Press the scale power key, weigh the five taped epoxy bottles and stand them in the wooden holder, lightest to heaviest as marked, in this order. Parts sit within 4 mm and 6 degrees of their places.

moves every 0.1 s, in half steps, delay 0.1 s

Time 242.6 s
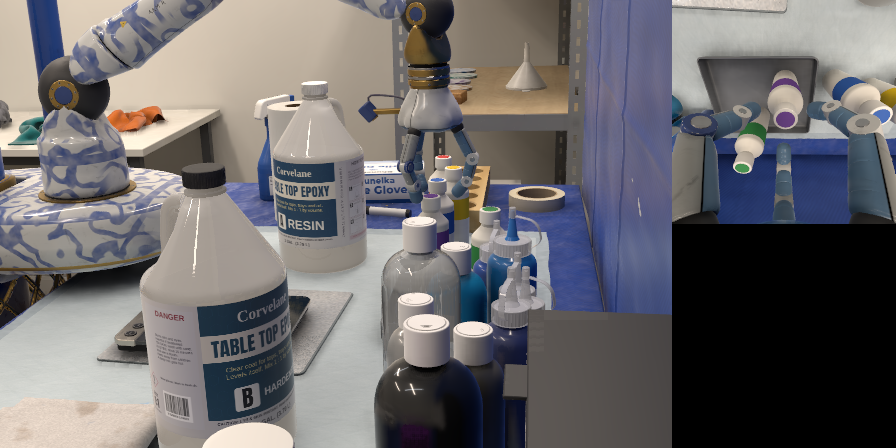C517 R533583556504600498567499575057t500463647i532518647m468518646e460500594

R554484442492502483500
R561496433494502483500m500500501e524546463
R559500435494500483500
R545506451495500489500
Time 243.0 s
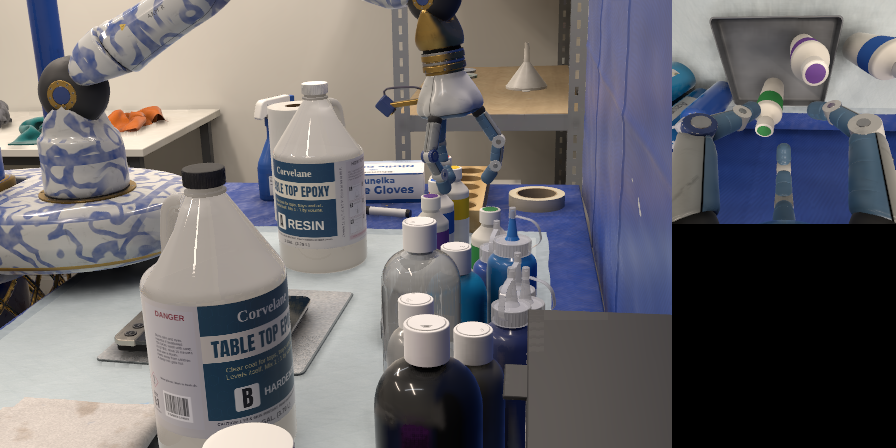C517 R544580544515599493567494574057t500463647i532518646m468518647e464509587

R530508466
R516506482
hold
R502500500
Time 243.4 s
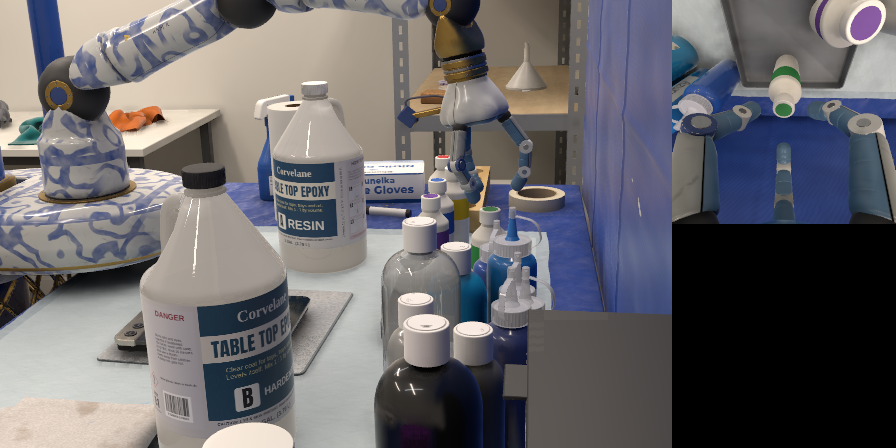C517 R550581538518598492567494574057t500463647i532518646m468518647e467515582

R500500500500500498500
R500500500
hold
hold
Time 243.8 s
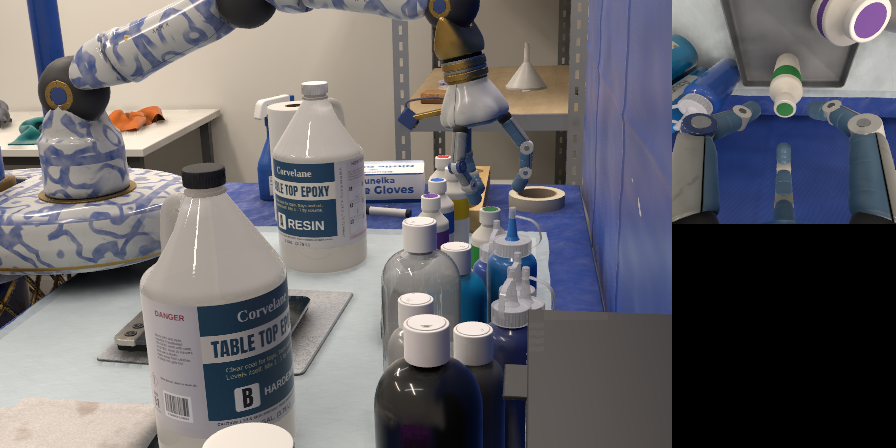C517 R550581538519598492567493574057t500463647i532518646m468518647e466515582

hold
R500524500t500506500i496497500m506497500
R500548500t500511500i491495500m511494500
R500550500t500512500i490494500m511494500
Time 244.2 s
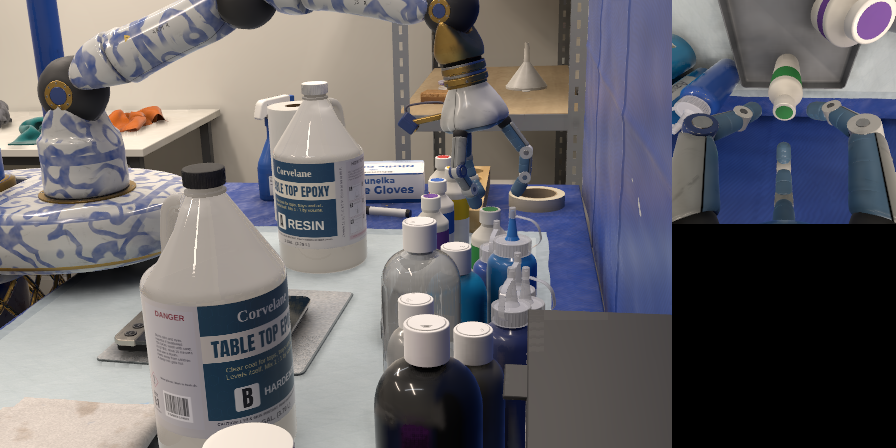C517 R550586538519598492567493574048t500468647i529516646m472516647e467516582

R500534500t500512500i490494500m512493499
R500518500t500512500i490494500m511494499
Rt500505500i491495500m505497500
Ri499500500m501499500
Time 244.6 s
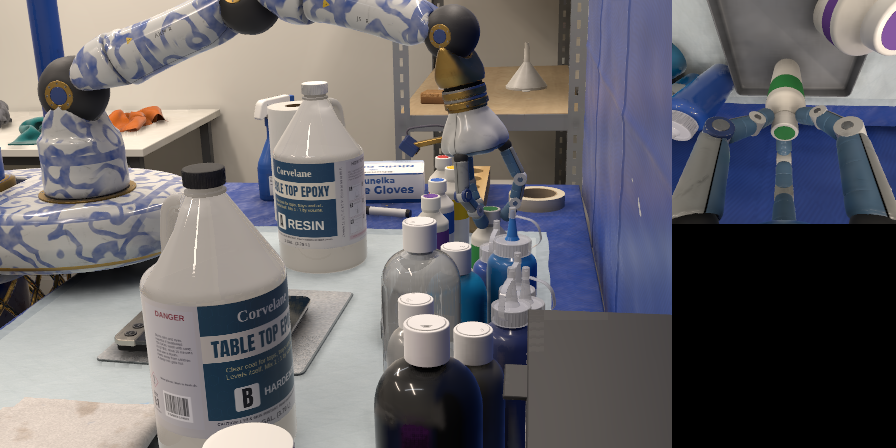C517 R550590538519598492567493574026t500480648i519511648m482510648e468517583

Rt500510494i488493493m513492492
Rt500521489i477487485m525486484
Rt500521489i475486484m526486483
Rt500518491i478487487m523487486
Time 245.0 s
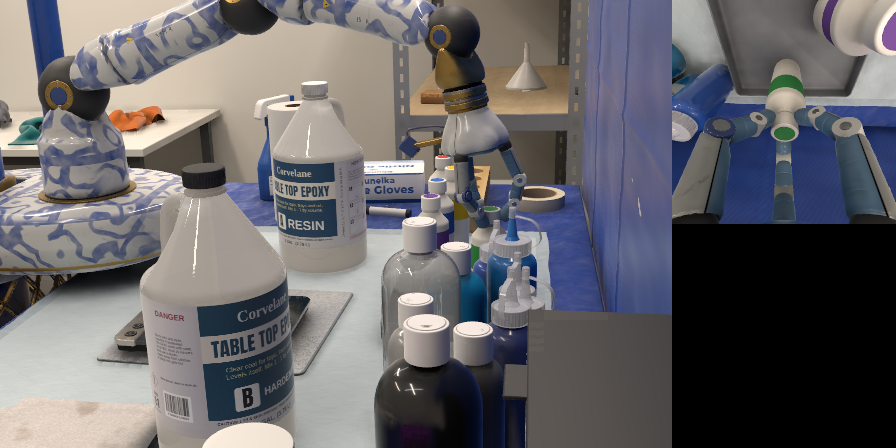C517 R550591538519598492567493574023t500481646i518511646m484509646e468517583

R500496500
R500480500
R496460500i478486486
R484444500
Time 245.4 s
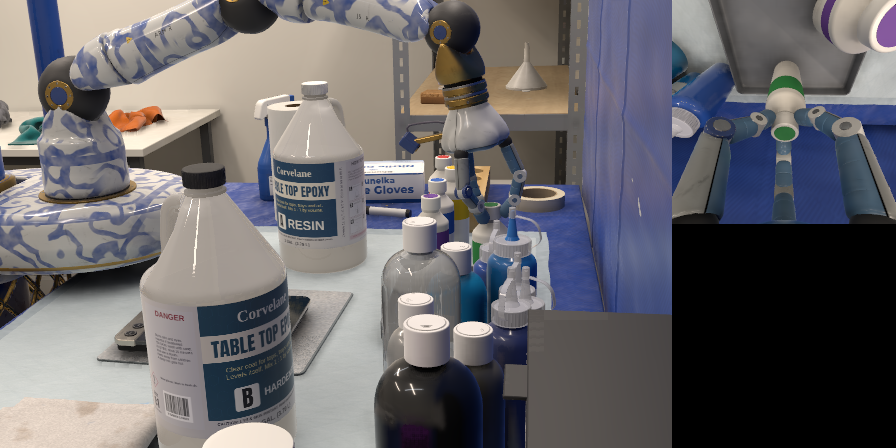C517 R549585538519598492567493574023t500481646i518510646m484509646e467516583

R466440498t500519490i476486485m525487484
R435456495502500502500t500522488i473484482m527485481
R409478496t500524486i471482479m530483478
R395494496t500525486i470482478m530483478e445416532
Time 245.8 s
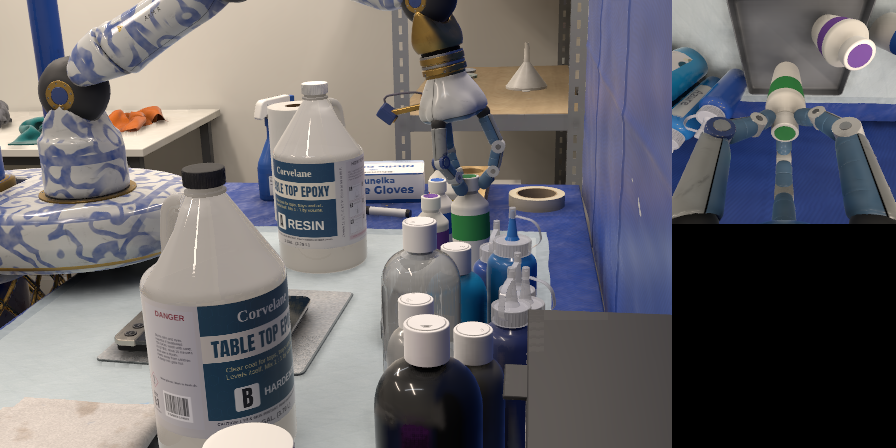C517 R537578537520598492567492574022t500482646i518510646m484509646e459500587

R389498496500500504500
R389498496
R389498494
R389498494
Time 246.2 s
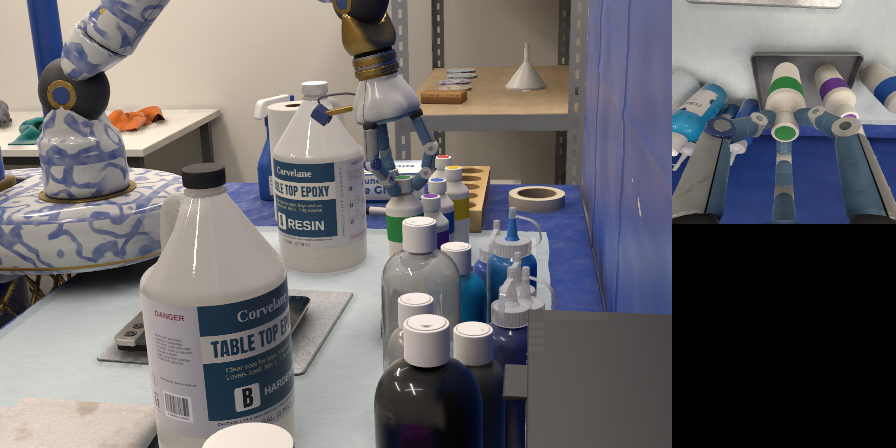C517 R514578537519598492567493574022t500482646i518510646m484509646e446485591

R391498494500500504500
R391498494
R391498494500500504500
R391498494
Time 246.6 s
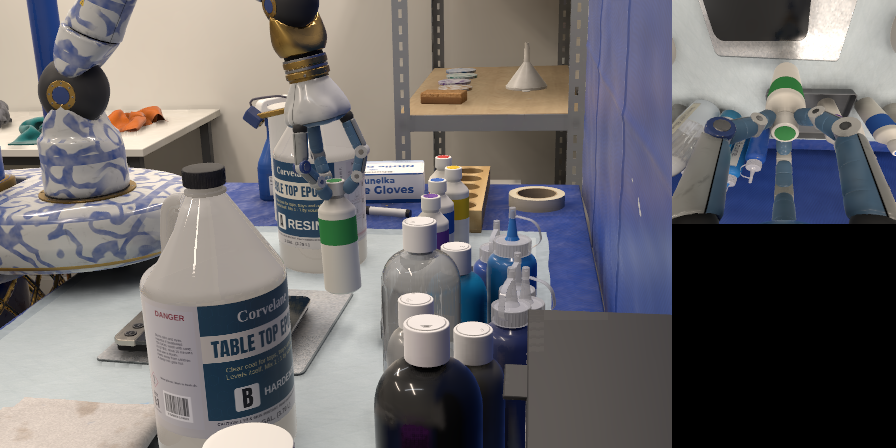C517 R491578536518598492567493574022t500482646i518510646m484509646e431475592

R391498494502498504500
R391498494
R391498494500500504500
R391500494
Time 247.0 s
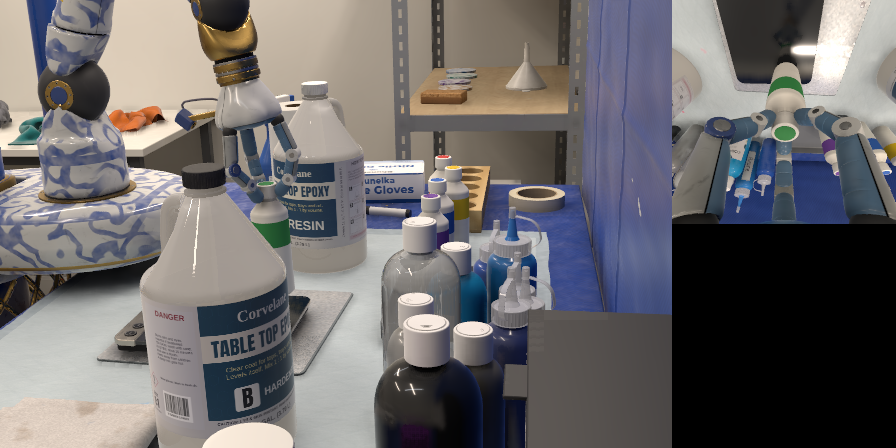C517 R468577535517598493566494575022t500482646i518510646m484509646e415469592

R397504493500500504500
R419520495
R445534496
R472536497
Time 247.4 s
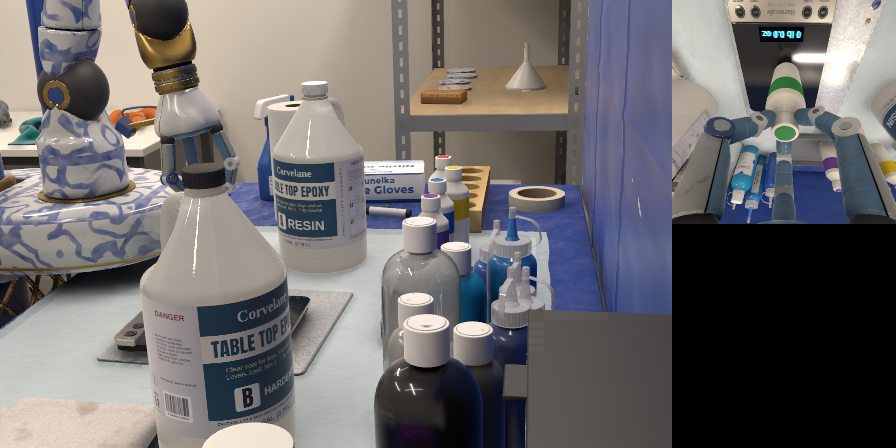C517 R450581535516598493566494575022t500482646i518510646m484509646e407467592

R490528497
R498516498
hold
hold
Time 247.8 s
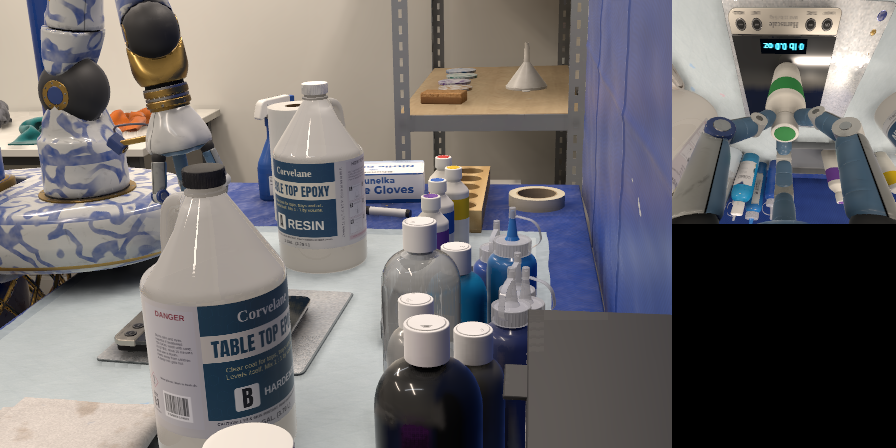C517 R449585535516599493566495575022t500482646i518510646m484509646e409467590

hold
R500502500t500519490i476485485m524487485
R500500500t500507497i491495496m509495496
Rt500499500i501500500m500500501
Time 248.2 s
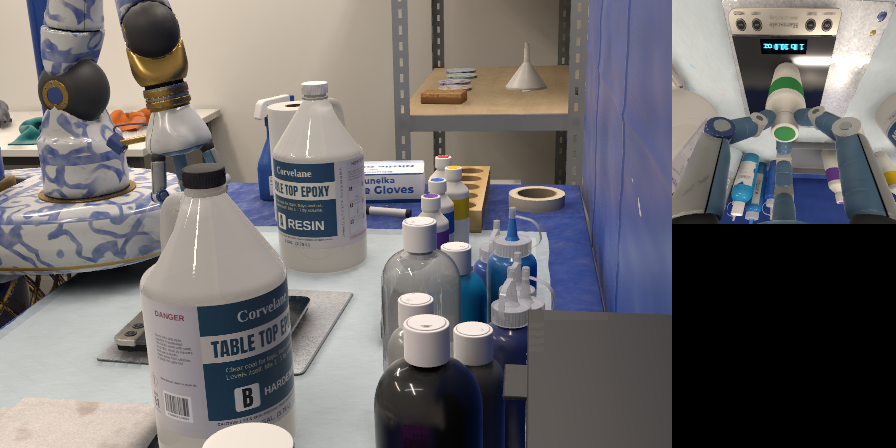C517 R449585535516599493566495575023t500481646i518511646m484509646e409467590

Rt500499500i501501500m499500500
Rt500498500i501501500m499501500
Rt500498500i501501500m499501499
Rt500494500i505502500m495503500
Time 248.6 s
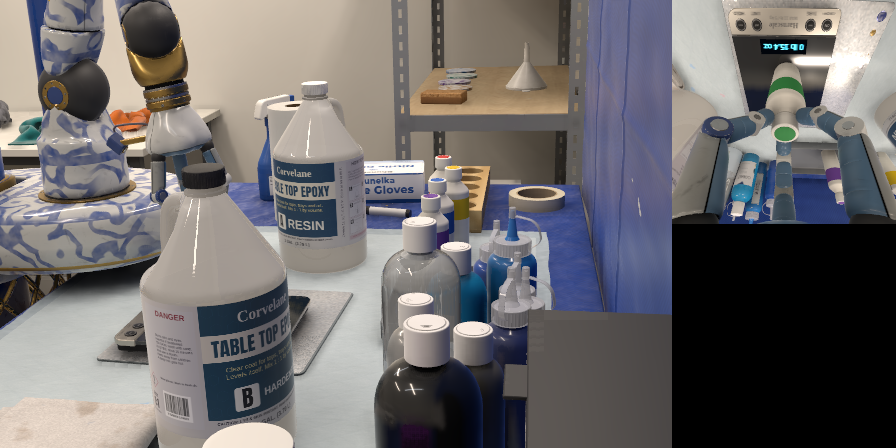C517 R449585535516599493566495575028t500479646i520512646m482510646e409467590

Rt500488500i511506500m489507500e508502503
R502500498503500506500t500489500i509505500m489506500
R504498498505500511500m493504500
R502498496506500513500t500497500
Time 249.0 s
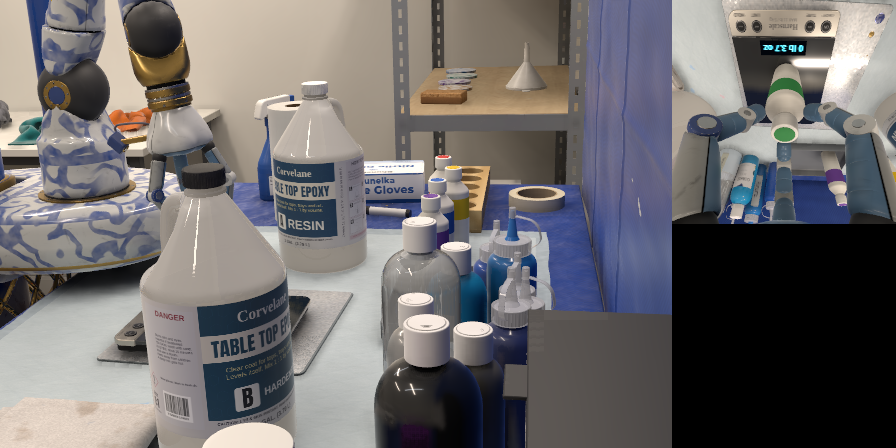C517 R449585534510599496566496575051t500467646i530517646m471516646e413468591

R502498496506500513500
R502500498506500515500
R502500498504500514500
R502498498503500508500
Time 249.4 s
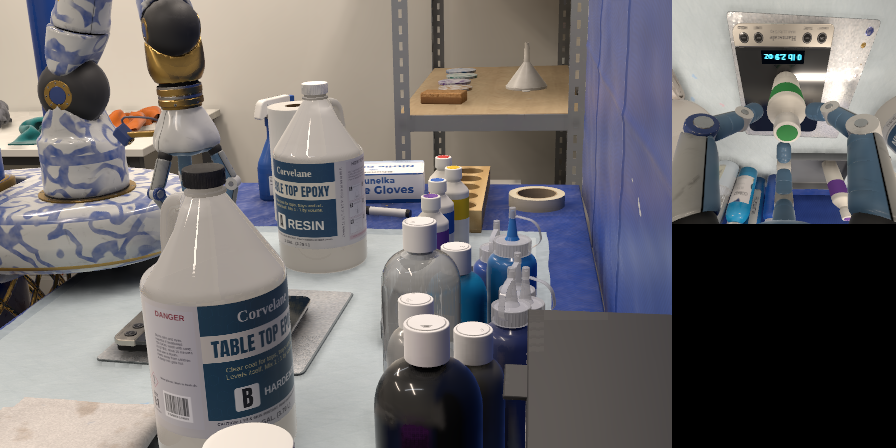C517 R449585534501600499566500575052t500466646i530517646m471517646e418470590

hold
R500500500
hold
hold
R498500500505500489500
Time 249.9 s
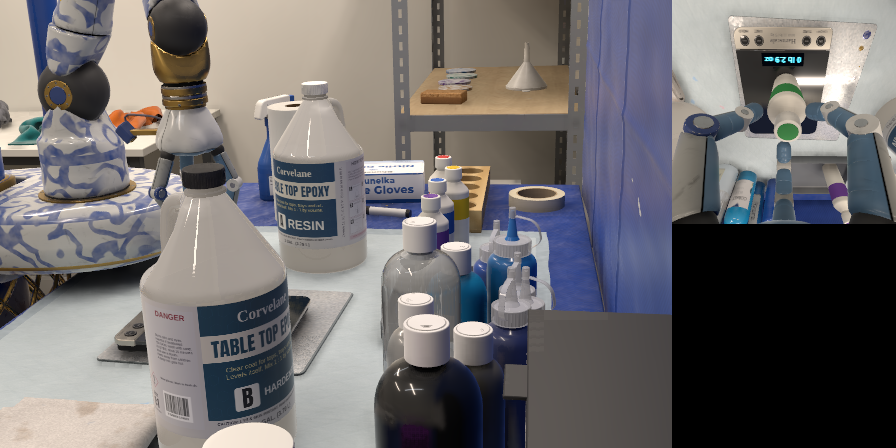C517 R449585534500600500566500575052t500466646i530517646m471517646e419470590

R496502502510500477500
R494500501511500473500
R496500502511500471500
R498500502511500471500
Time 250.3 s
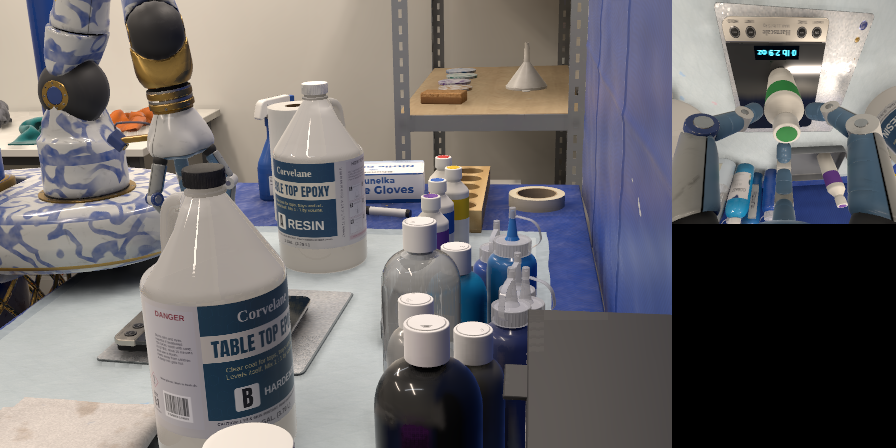C517 R449585534516599506565485574052t500466646i530517646m471517646e414469586

R496500502509500473500
R498500500506500483500
hold
hold
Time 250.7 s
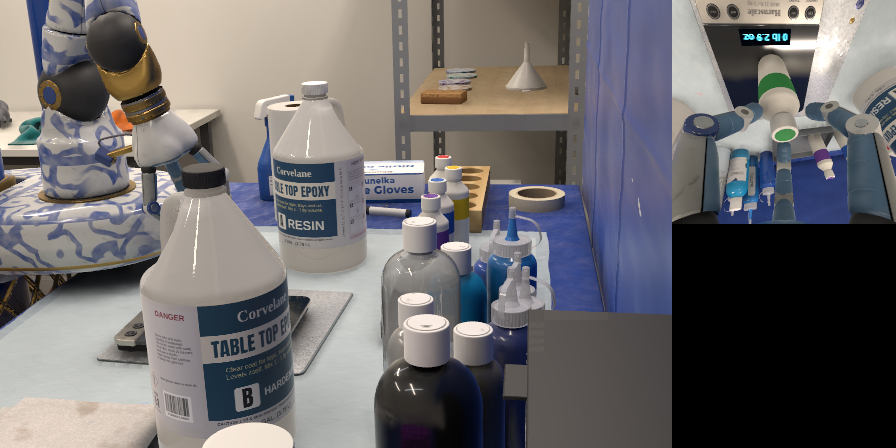C517 R449585535531595511562472573052t500466646i530517646m471517646e412469584

hold
R498498500t500502500i498499500m502499500
R498496498t500508500i493496500m507496500
Rt500512500i490494500m510494500
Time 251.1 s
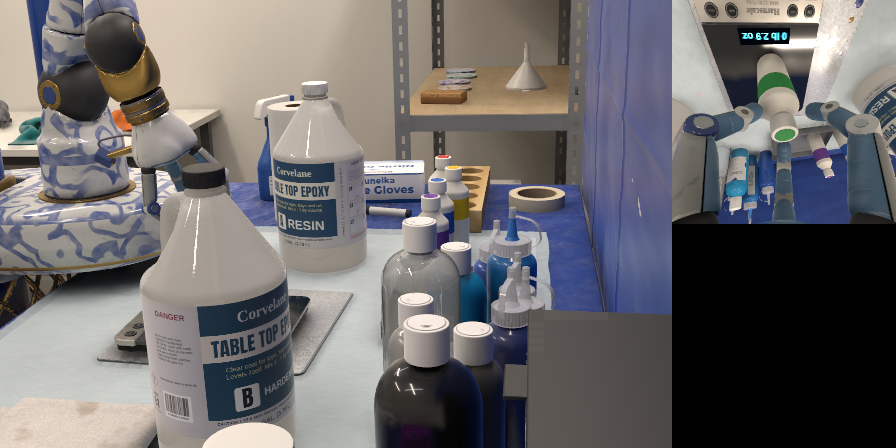C517 R449585535531595511562471573050t500467646i529517646m472516646e412469584

R500500500t500512500i490494500m510494500
Rt500512500i490494500m510494500
Rt500502499i497498499m503498499
Rt500510495i487492493m514492493
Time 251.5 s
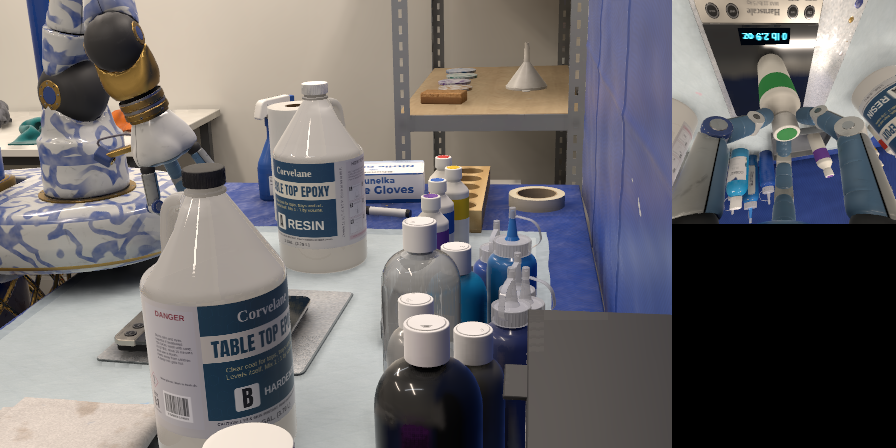C517 R449585535531595511562471573026t500480647i519511647m481511647e412469584

Rt500517490i477487485m523487485
Rt500522488i473485482m527485482
R500496500
R500484500m525486483
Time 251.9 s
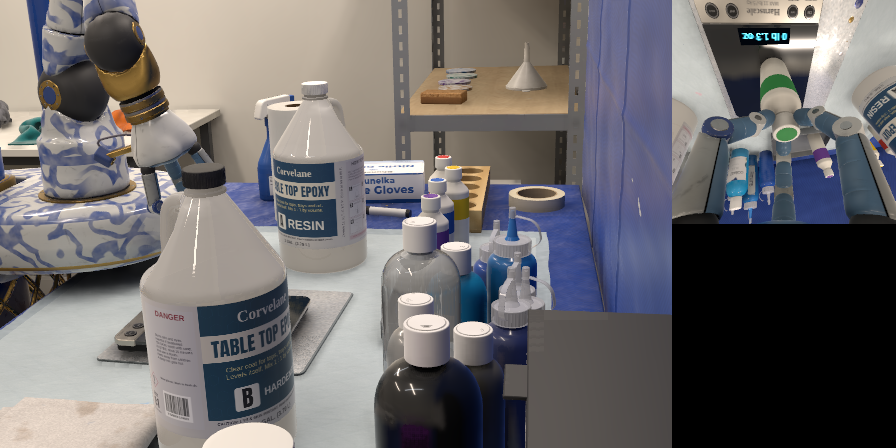C517 R449585535531595511562471573023t500481645i518510645m483509645e412469584

R500466500t500520489
R500444500498500502500
R500426500498500504500t500522488i472485481m526485482
R500420500499500506500t500523487i471484480m527485481
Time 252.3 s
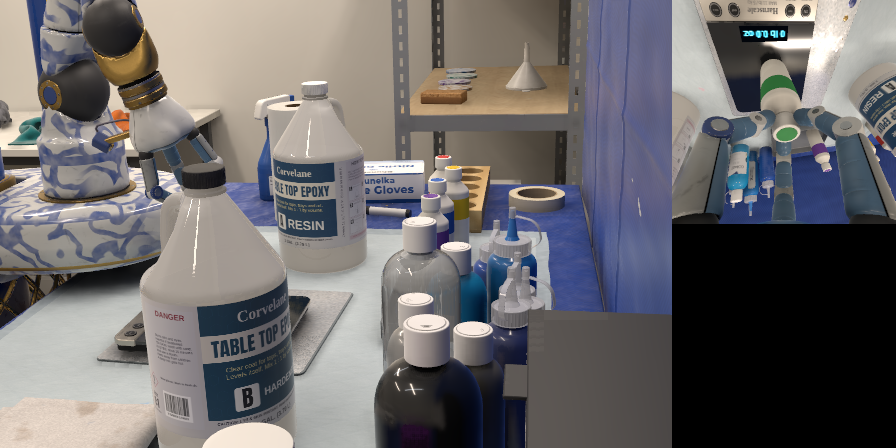C517 R449576535530595510562473573023t500481645i518510645m484509645e404466589

R500424500499500506500
R500440500498500504500
R500458500
R502478500
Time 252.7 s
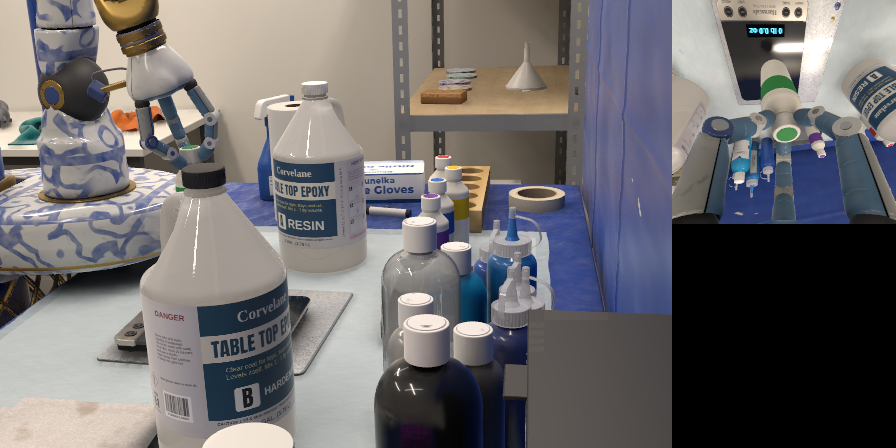C517 R449561535527596509563476573022t500481645i518510645m484509645e397465594

hold
hold
hold
hold
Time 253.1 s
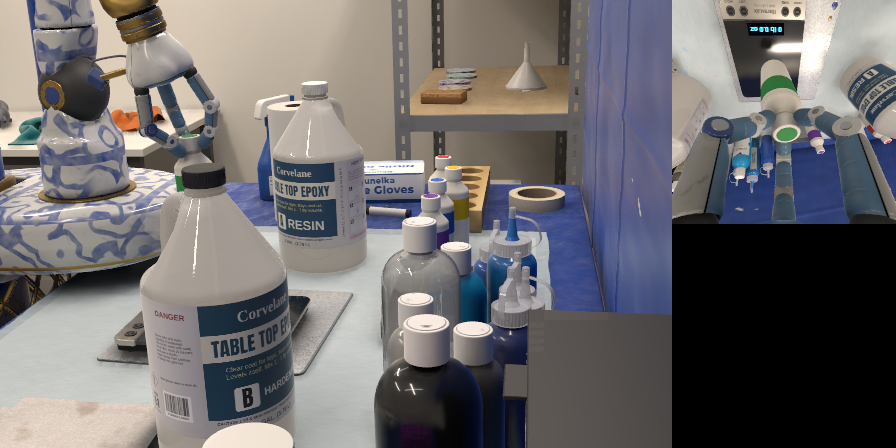C517 R449560535526596509563476573022t500481645i518510645m484509645e396465594

B500505500
B501513500
B501523500
B501532500
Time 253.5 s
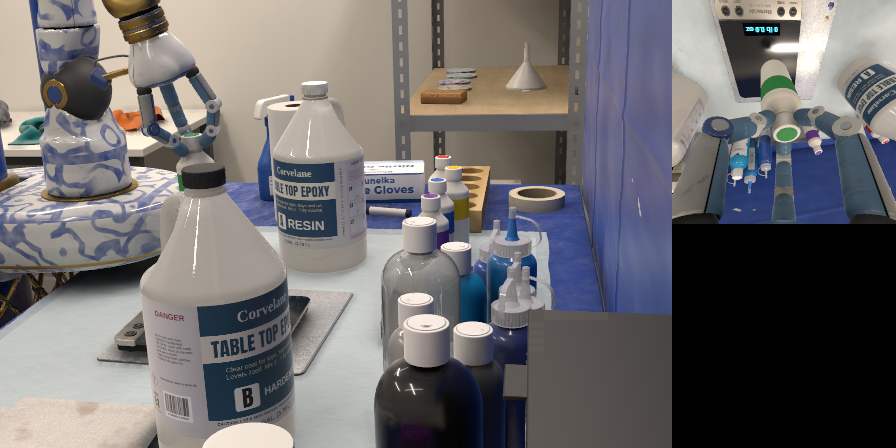C517 R450560540526596509563475573022t500481645i518510645m484509645e398465599

B501539500
B501544500
B501549499
B501551499
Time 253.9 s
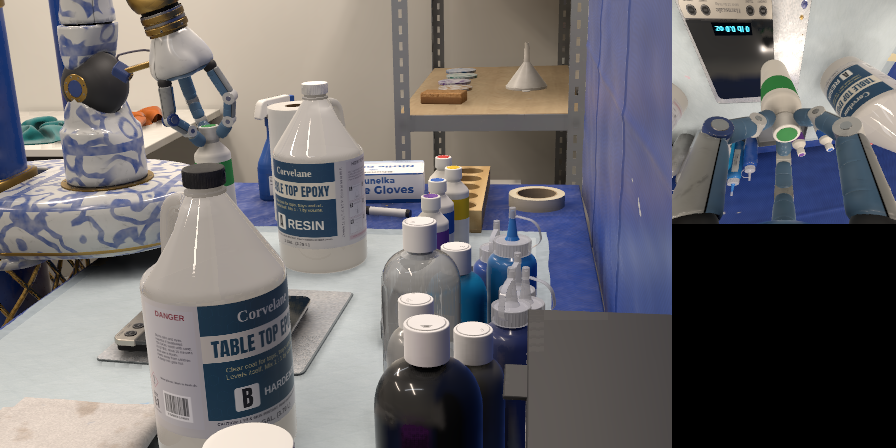C517 R454560557526596509563475573022t500481645i518510645m484509645e402465616

B501551500
B501549500
B501545500
B501539500
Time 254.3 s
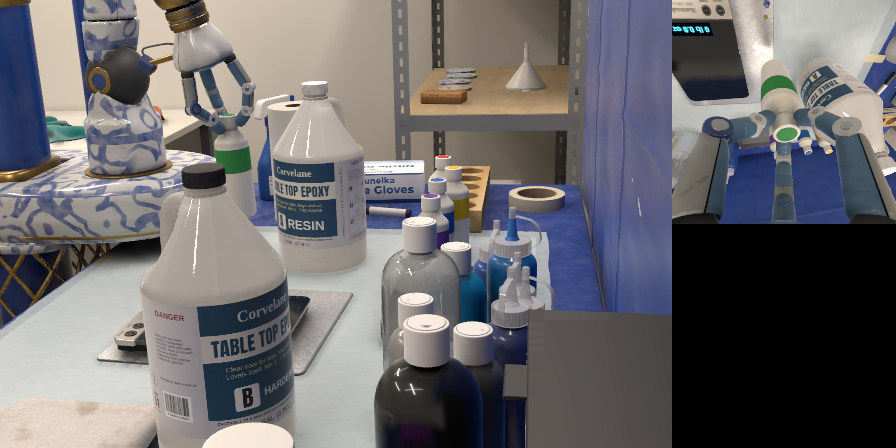C517 R458560578526596509563476573022t500481645i518510645m484509645e406465636

B501532500
B501523500
B500513500
hold
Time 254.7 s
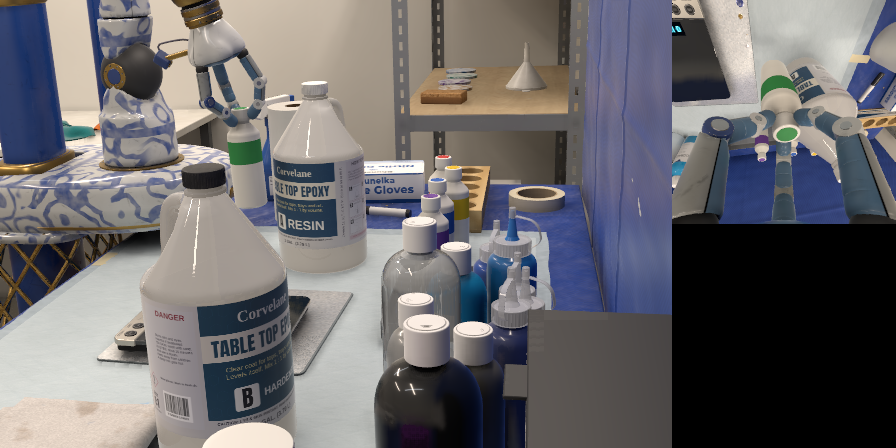C517 R461560588526596509563476573022t500481645i518510645m484509645e408465647

hold
hold
hold
hold
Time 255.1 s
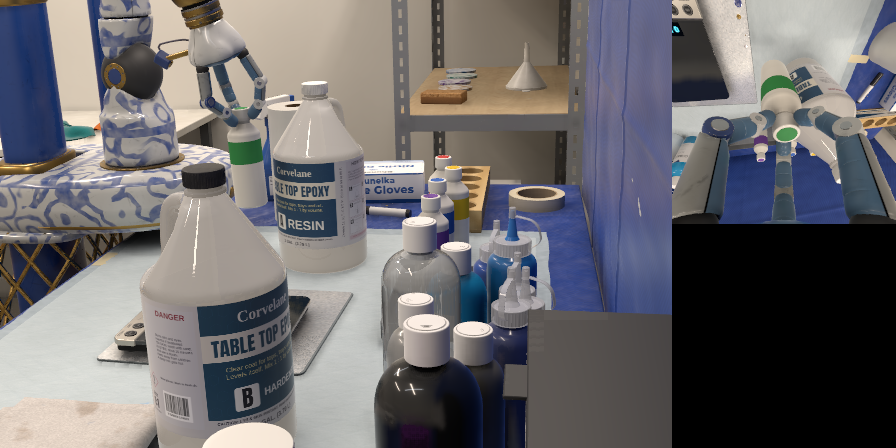C517 R461560588526596509563476573022t500481645i518510645m484509645e408465647

hold
R498500520500502502500
R495500543500504502500
R491500563500506502500
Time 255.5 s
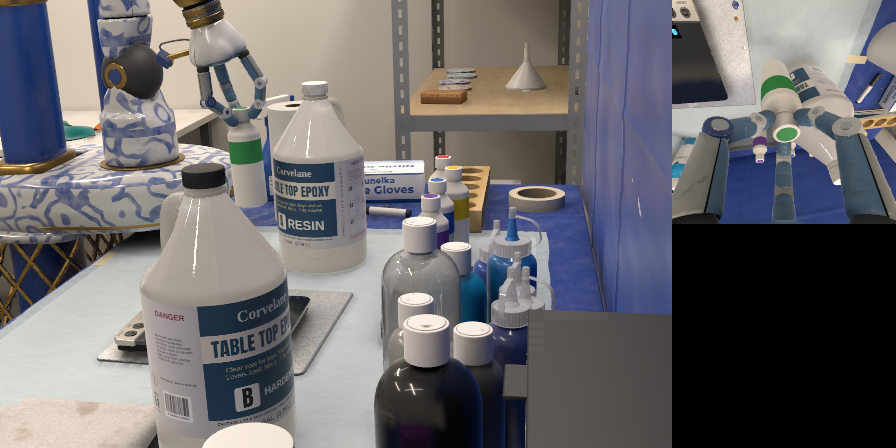C517 R460560592526596509565476572022t500481645i518510645m484509645e404465649

R490500576500506502500
R491502583502506504500
R490502586502506504500
R495502585502506504500
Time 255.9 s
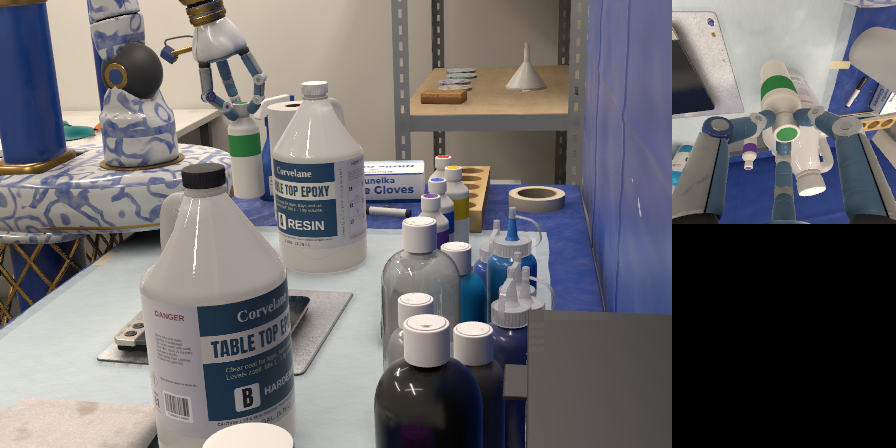C517 R458561609524597508569477569022t500481645i518510645m484509645e390466655

R503502584502506502500
R523502578502506502500
R542502572502504504500i471483479
R558502564
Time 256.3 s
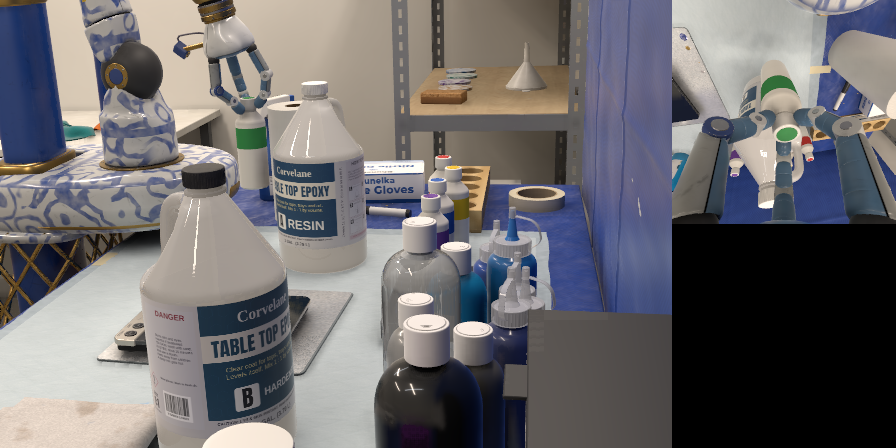C517 R464561627522597507572479566022t500481645i518510645m484509645e384467659

R565502559
R567502555
R569502555
R569502555502500498500
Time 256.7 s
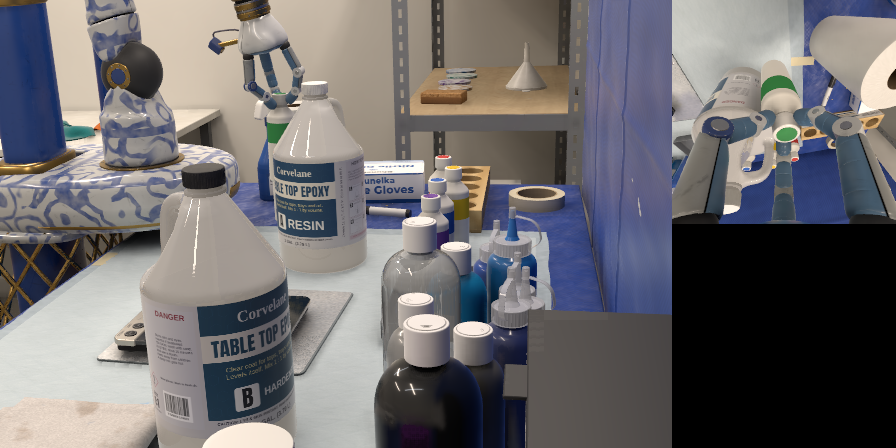C517 R476562637522597507572479566022t500481645i518510645m484509645e393465656

R569502557
R573502560
R580504566
R584506569
